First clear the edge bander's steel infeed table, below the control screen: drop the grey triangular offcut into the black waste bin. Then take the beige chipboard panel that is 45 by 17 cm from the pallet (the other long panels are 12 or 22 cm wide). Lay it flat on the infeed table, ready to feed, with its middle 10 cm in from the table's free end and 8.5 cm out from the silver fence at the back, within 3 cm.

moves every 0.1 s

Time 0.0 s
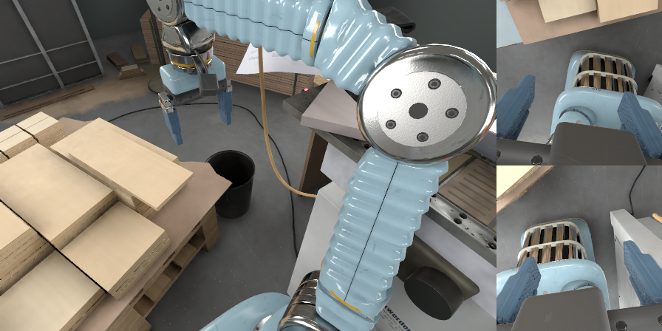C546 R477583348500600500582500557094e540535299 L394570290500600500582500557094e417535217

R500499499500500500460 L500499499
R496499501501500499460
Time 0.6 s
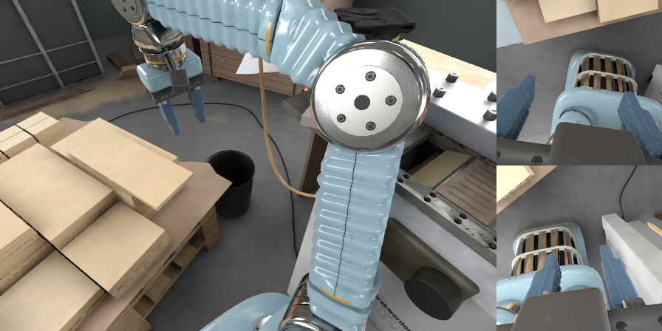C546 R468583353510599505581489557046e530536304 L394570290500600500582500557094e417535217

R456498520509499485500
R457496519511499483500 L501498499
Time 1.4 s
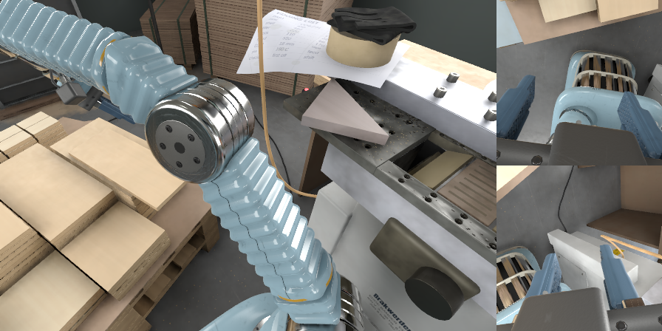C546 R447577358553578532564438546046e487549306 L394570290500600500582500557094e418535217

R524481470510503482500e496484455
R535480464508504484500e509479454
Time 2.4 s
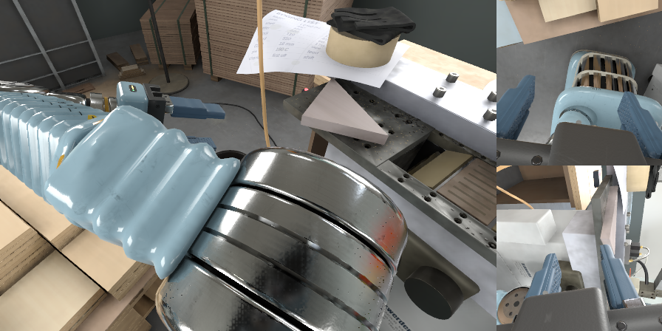C546 R491563323587532537526406520046e505534260 L394570290500600500582500557094e417535217

R549494486510500483500e518503462
R543497494511499484500e513505468
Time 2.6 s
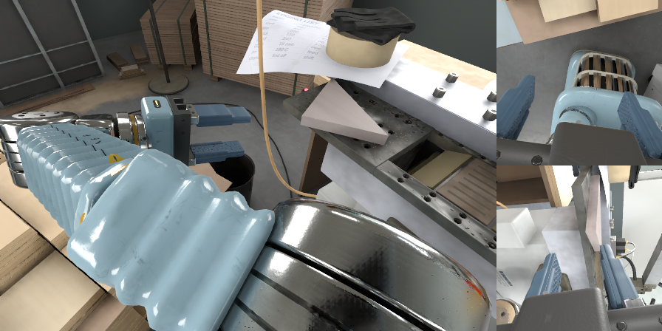C546 R500562321590519539515402513046e509535252 L394570290500600500582500557094e417535217

R535500502511497486500e511503480
R526502507509496489500
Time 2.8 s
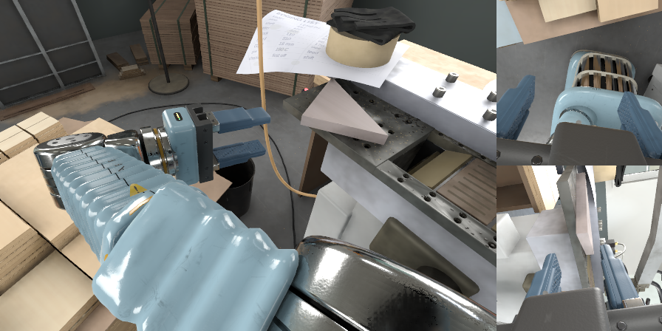C546 R507562322590507542505400506046e512535248 L394570290500600500582500557094e417535217

R518503508507496492500
R510503506505497496500
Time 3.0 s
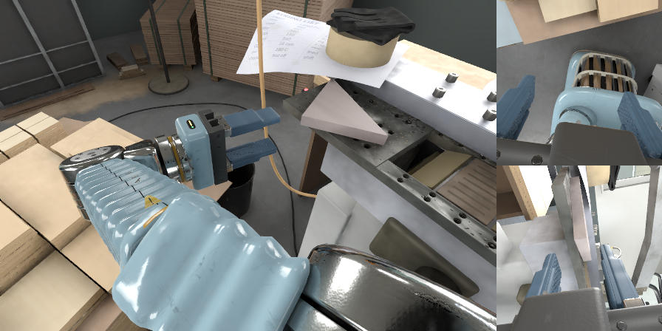C546 R509563323590502544501400502046e513535247 L394570290500600500582500557094e417535217

R505501503
hold
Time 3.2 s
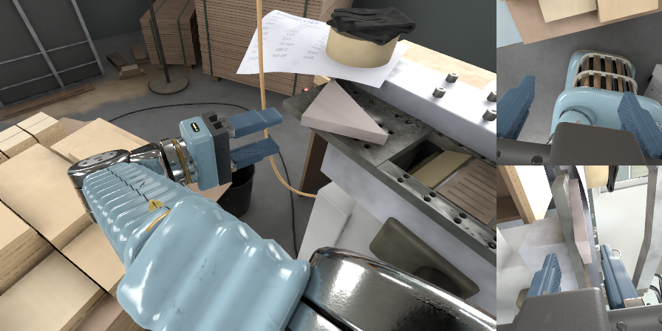C546 R510563324589500546500400500046e513536246 L394570290500600500582500557094e417535217

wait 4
R502498500
hold
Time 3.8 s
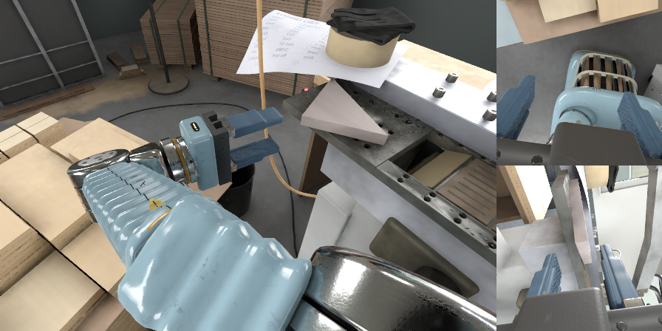C546 R510563324589500546500400500046e514535247 L394570290500600500582500557094e417535217

hold
hold
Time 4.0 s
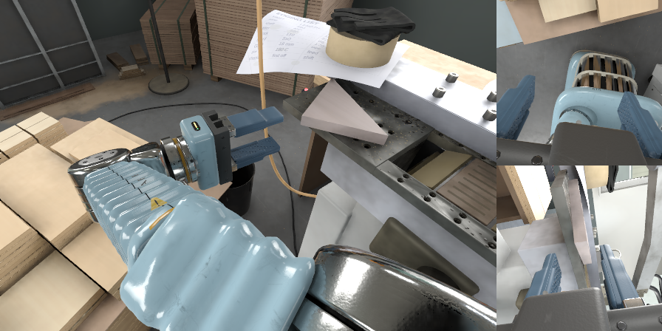C546 R510563324589500546500400500046e514535247 L394570290500600500582500557094e417535217

R508498503500501500500e499502496
R516498506e502502495
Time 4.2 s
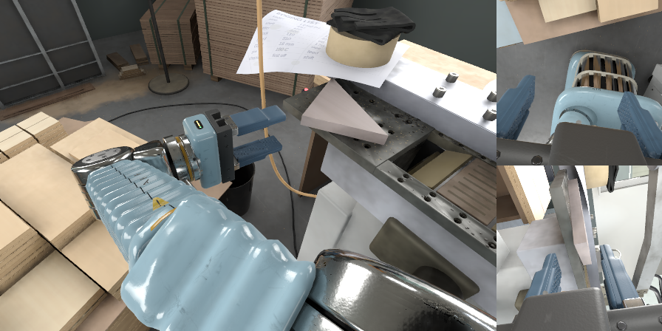C546 R512563325589500545500400500046e514535246 L394570290500600500582500557094e417535217

R525498510e506501494
R529498512e506500493
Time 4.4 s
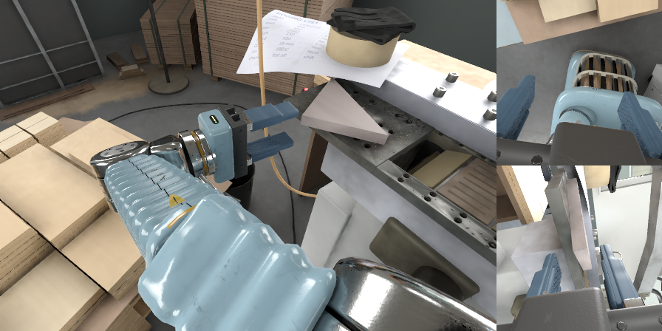C546 R517562327589500545500400500046e515536245 L394570290500600500582500557094e417535217

R526498512e504501495
R520499508e500502494
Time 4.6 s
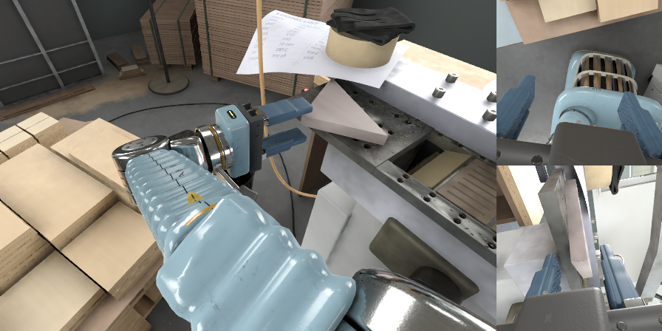C546 R522562330589500545500400500046e516536244 L394570290500600500582500557094e417535217

R511499504e498502495
R504499501e498501497
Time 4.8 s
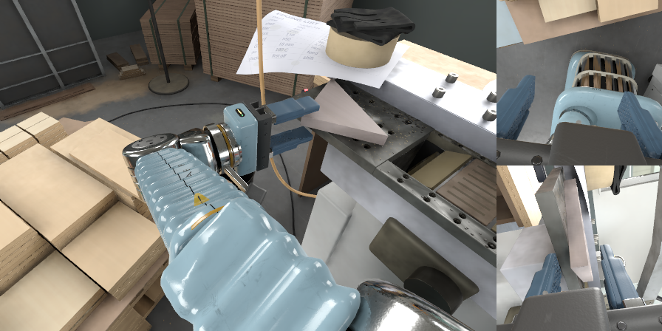C546 R524563330589500545500400500046e515536243 L394570290500600500582500557094e417535217

R501499500
R501499500500500500460
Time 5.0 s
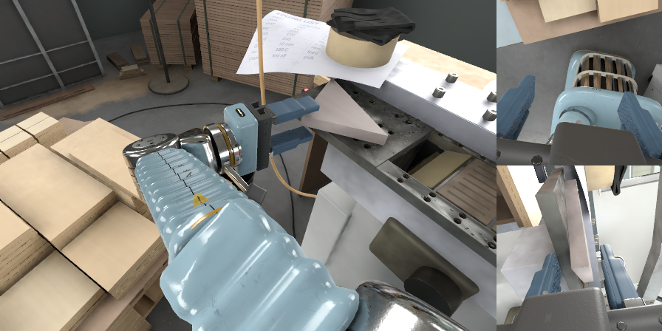C546 R524563331589500545500400500046e515537243 L394570290500600500582500557094e417535217

R501498499500500500460
R501499499500500500460
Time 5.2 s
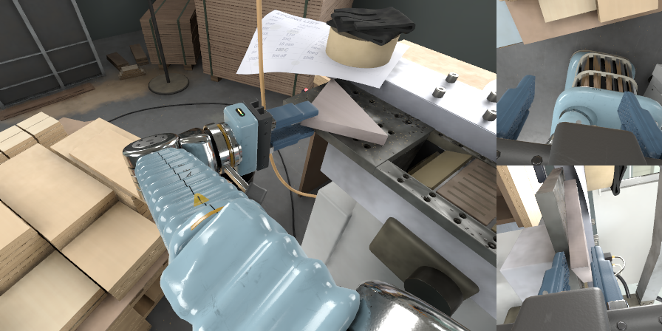C546 R524562330589500545500400500020e515537242 L394570290500600500582500557094e417535217

R501499499500500500473
R501499500
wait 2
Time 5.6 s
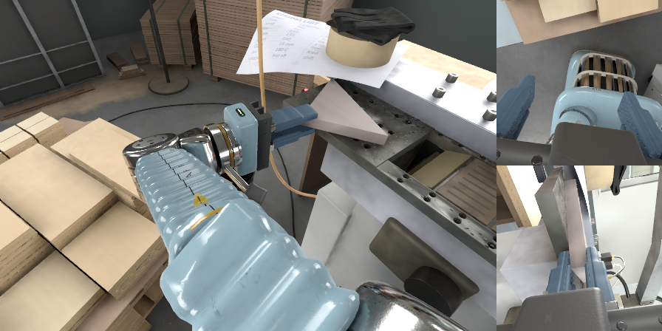C546 R524562331589500545500400500017e515537242 L394570290500600500582500557094e417535217

hold
R497498497500497500500
R493496495500494500500
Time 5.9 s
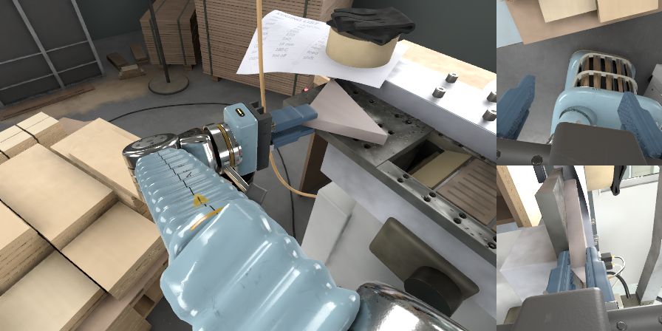C546 R523562330589500546500400500017e516537242 L394570290500600500582500557094e417535217

R487494493499490501500
R481492492498488501500
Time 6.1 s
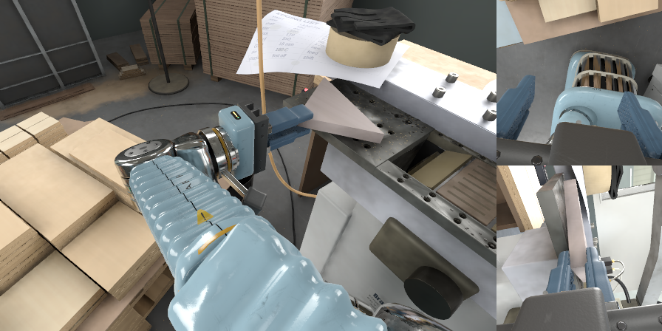C546 R522562329587500550500400500017e519537240 L394570290500600500582500557094e417535217

R472489493496485502500e516505485
R464486495494483502500e510506485
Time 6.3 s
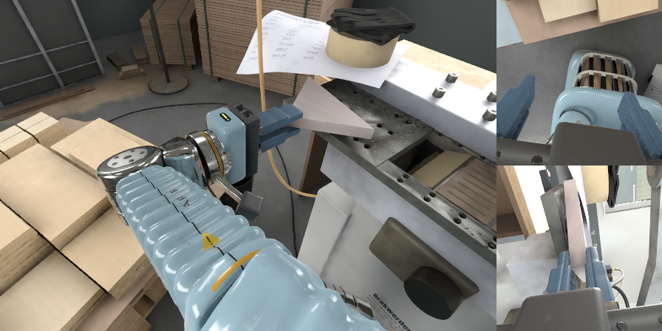C546 R515560327580503560501400504017e522538237 L394570290500600500582500557094e417535217

R457485499492483503500e506502495
R452484504490484503500
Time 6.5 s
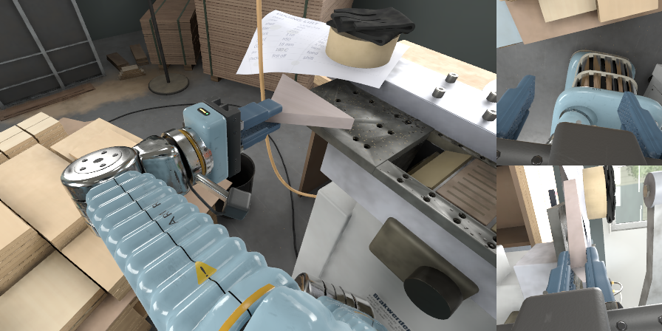C546 R507557327572508569502400509017e524539235 L394570290500600500582500557094e417535218

R450486510487486503500
R451489516486487503500
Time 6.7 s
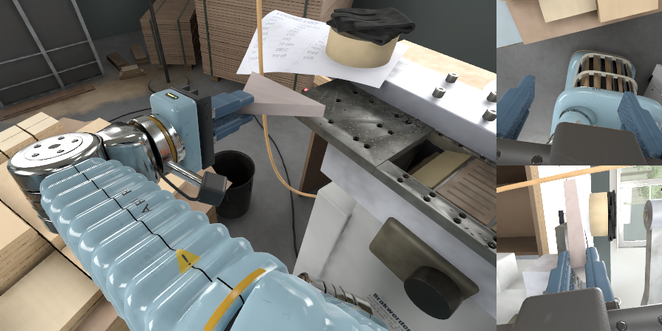C546 R496554329565516574503402518017e523537239 L394570290500600500582500557094e417535218

R453500524485488505500
R456511531486489506500e484490539
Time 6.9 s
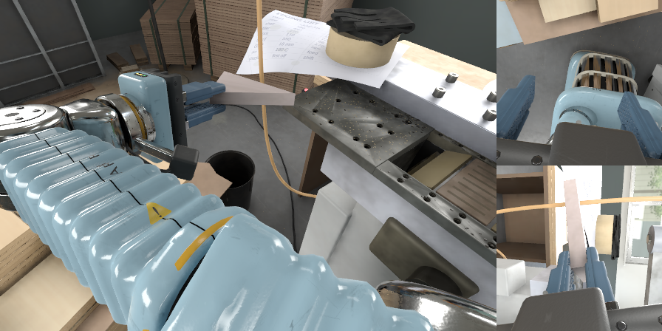C546 R486554333558526577504404529017e520535245 L394570290500600500582500557094e417535217

R462523537487491506500
R470531539488492507500
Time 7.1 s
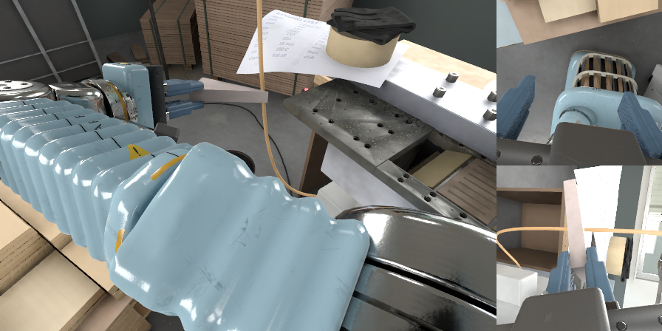C546 R478558340552535578506408538017e516533252 L394570290500600500582500557094e417535217

R476537540489494507500
R480539539491495507500
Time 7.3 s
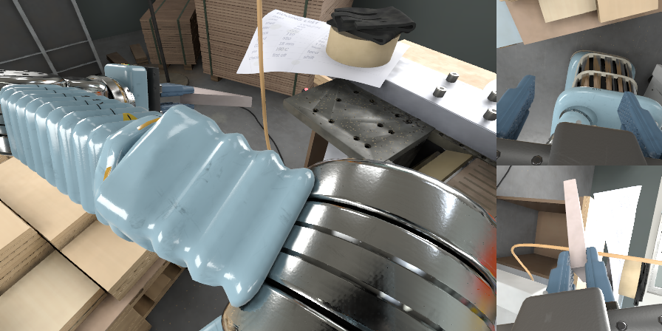C546 R473565348547544577508411546017e512533258 L394570290500600500582500557094e417535217

R484541539492497507500
R487542538492497507500
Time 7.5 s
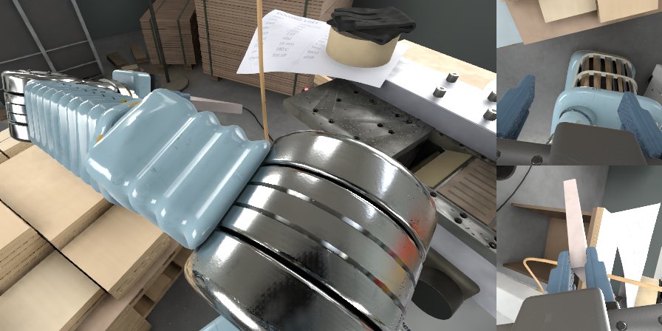C546 R469574355543550575511415551017e507533263 L394570290500600500582500557094e417535217

R489543539492498507500
R490545538493499507500
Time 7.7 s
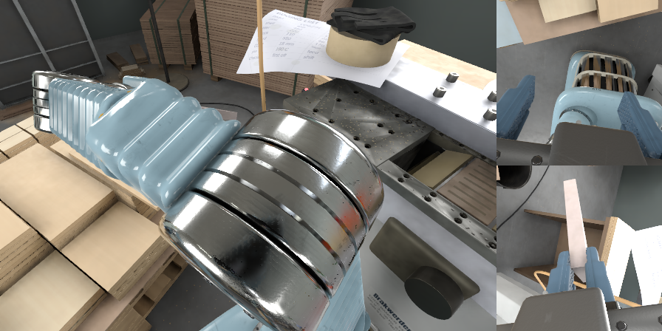C546 R466582363539556573514418556017e502534269 L394570290500600500582500557094e417535217

R492545538493499506500
R493544537493499506500
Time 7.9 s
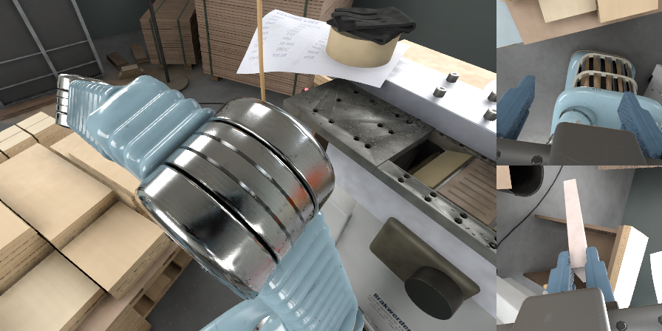C546 R464592370537561570517422560017e497536274 L394570290500600500582500557094e417535217

R494544537493499506500
R495545537494500506500
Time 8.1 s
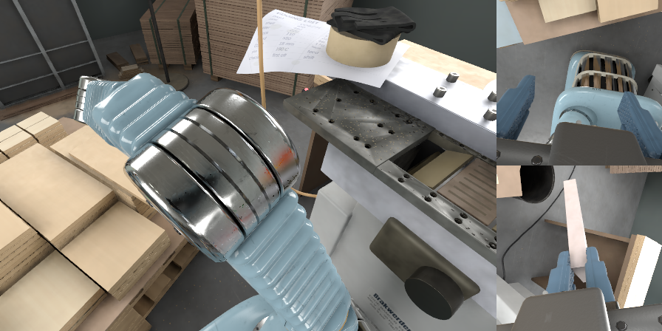C546 R462600378534566567519425564017e493538281 L394570290500600500582500557094e417535217

R496545538494500506500
R496545538493500505500
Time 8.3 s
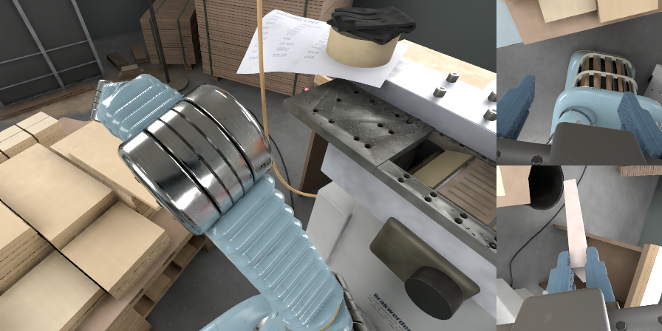C546 R460610385531570564522429567017e489541288 L394570290500600500582500557094e417535217

R497545537493500505500
R499545536494500505500
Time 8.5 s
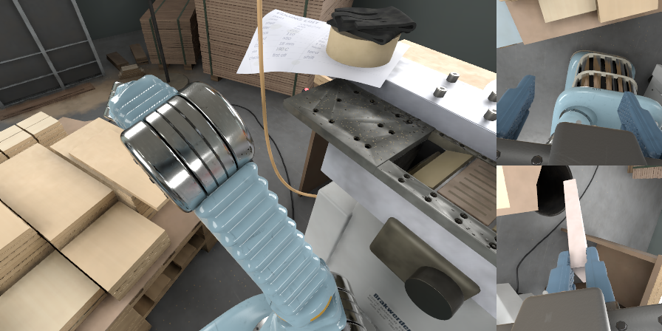C546 R459619392529574561524433570017e485546296 L394570290500600500582500557094e417535217

R501545537494500505500
R501545536494500504500
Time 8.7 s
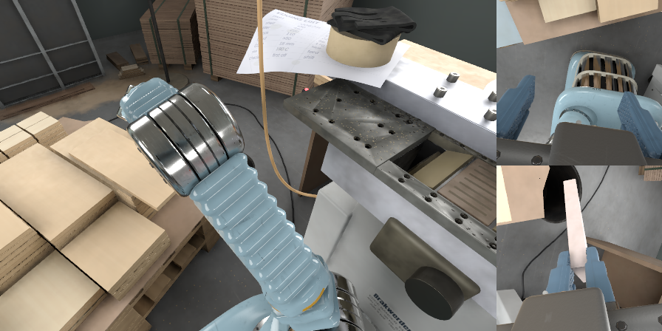C546 R459628400527577557526437573017e483550304 L394570290500600500582500557094e418535217

R503546536494500504500
R505546535494500503500
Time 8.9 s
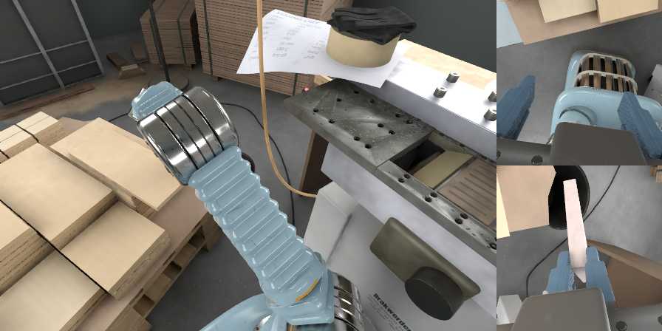C546 R458637407525581554527441576017e481556313 L394570290500600500582500557094e418535217

R508546535495500503500
R510546534495500503500
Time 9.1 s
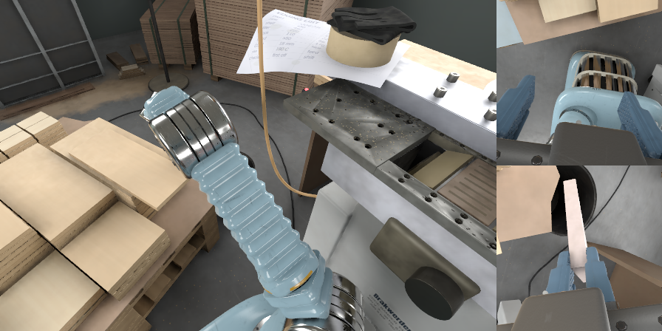C546 R459647414523583551528444578017e481563321 L394570290500600500582500557094e418535217

R512546533495499503500
R515546532496499502500
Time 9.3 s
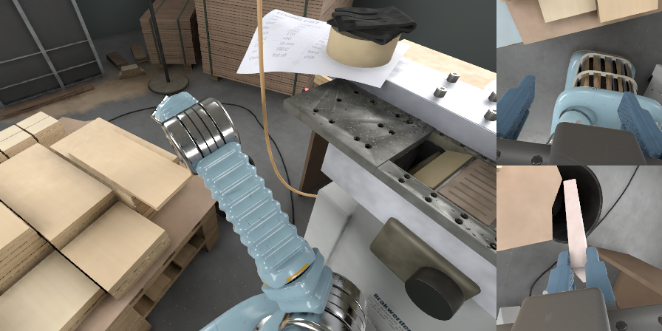C546 R461656421521585548528448581017e482571329 L394570290500600500582500557094e418535217

R516546532496499501500
R517546531497499501500
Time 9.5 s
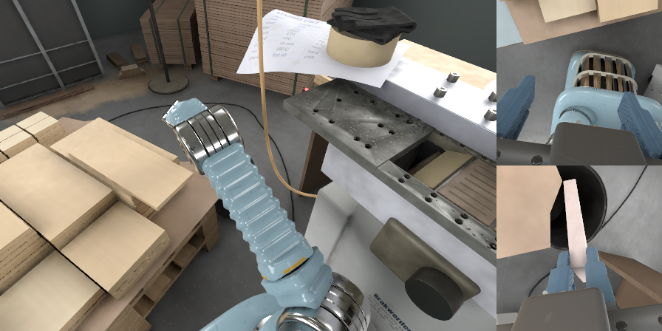C546 R464665427520587545528450582017e483579336 L394570290500600500582500557094e418535217

R519547530498498501500
R520546529499497500500
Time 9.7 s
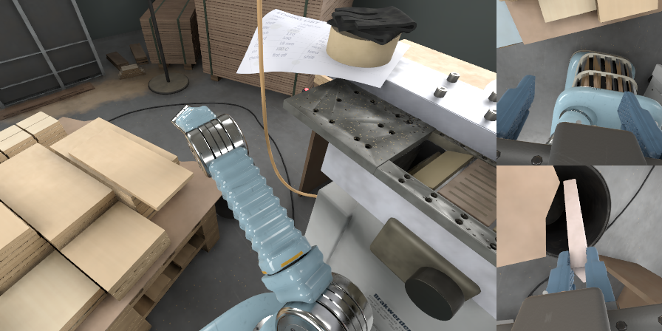C546 R467675433519588544527452584017e486589342 L394570290500600500582500557094e418535217

R521546529499497499500
R521546527500497499500
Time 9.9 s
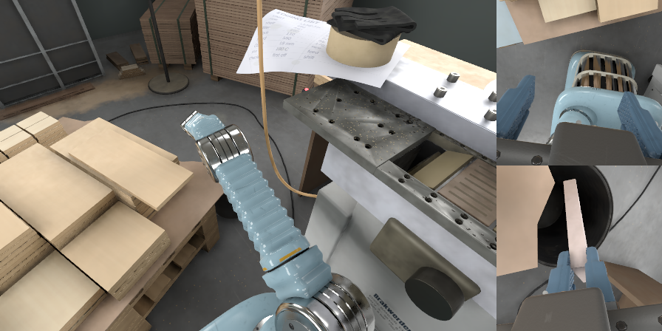C546 R470684439519588543524453585017e488599346 L394570290500600500582500557094e417535217

R520543524501497499500
R518535520501496499500
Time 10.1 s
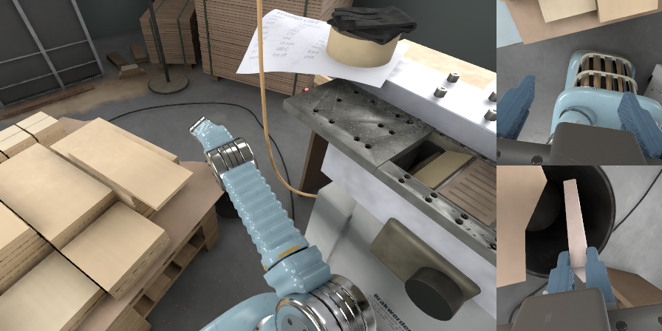C546 R474693444518588544522453585017e491611350 L394570290500600500582500557094e417535216

R515527515501497499500
R512519509501498500500
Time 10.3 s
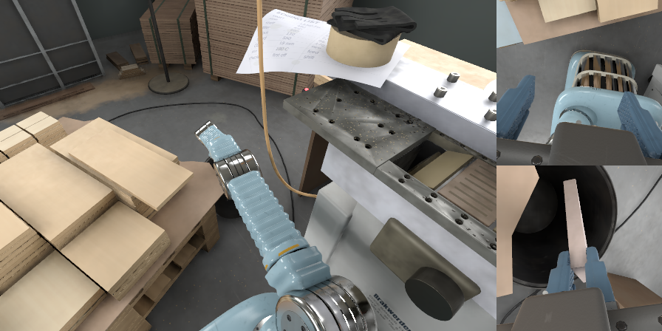C546 R477700448518588545519452586017e494621351 L394570290500600500582500557094e417535216

R507509504501499500500
hold
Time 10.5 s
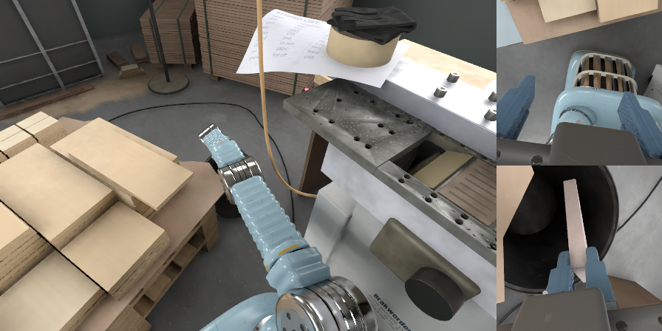C546 R478702449517587545519452586017e496625351 L394570289500600500582500557094e417535216

hold
hold
hold
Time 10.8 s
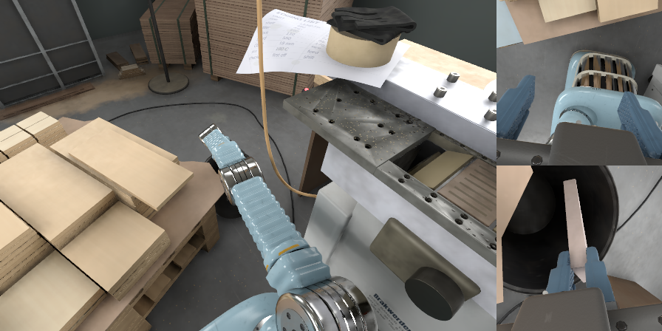C546 R478702449518587545519452586017e496625351 L394570290500600500582500557094e417535217

hold
R500497499
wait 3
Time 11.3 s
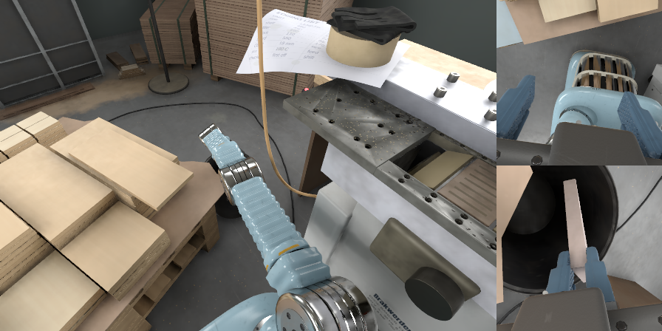C546 R478702449517587545519452586017e496625351 L394570290500600500582500557094e417535217

R500498499500500500540
R500498499500500500540
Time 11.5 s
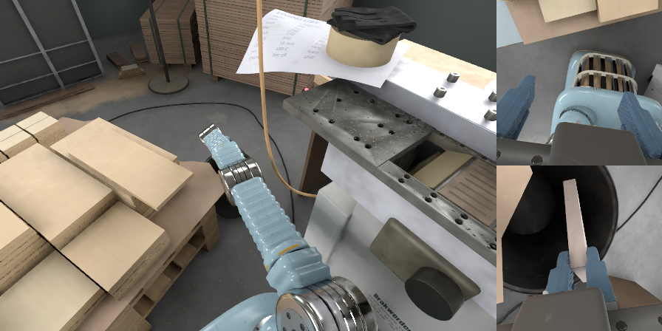C546 R478702449517587545519452586025e496626351 L394570290500600500582500557094e417535217

R501498499501500500540
R501498498501500500527
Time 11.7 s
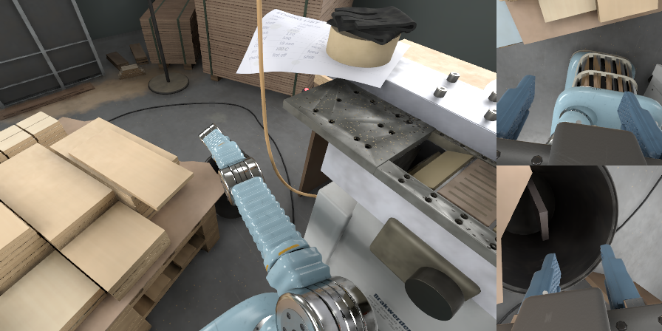C546 R478702449518587546519451585054e496626351 L394570290500600500582500557094e417535217

hold
hold
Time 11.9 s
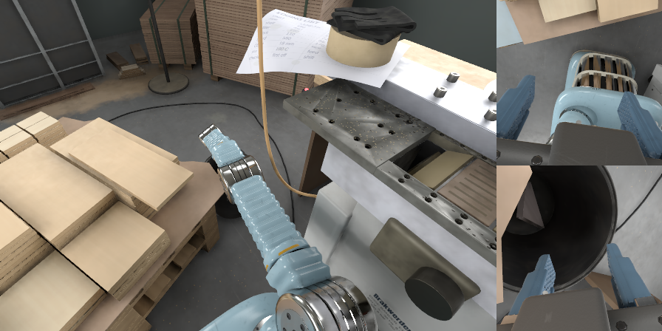C546 R478702449517587546519451585060e495624351 L394570290500600500582500557094e417535217

hold
hold
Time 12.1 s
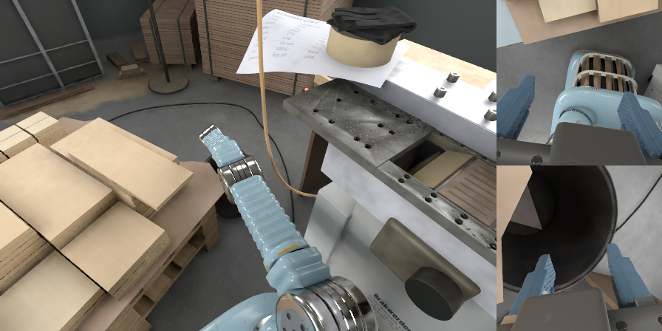C546 R478702449517587546519451585060e495624351 L394570290500600500582500557094e417535217

L500506502503500499460
L500514504505500498460
